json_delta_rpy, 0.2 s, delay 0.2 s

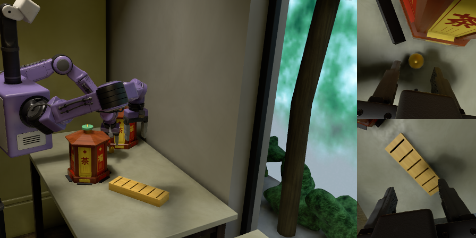R 460 -259 264, 0 1 -100, 99 -17 0, 70. L 589 145 66, 23 28 -93, 77 -64 0, 52. Base. Camera -452 -1529 885, 64 70 -32, 75 -66 5

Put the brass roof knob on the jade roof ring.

{}
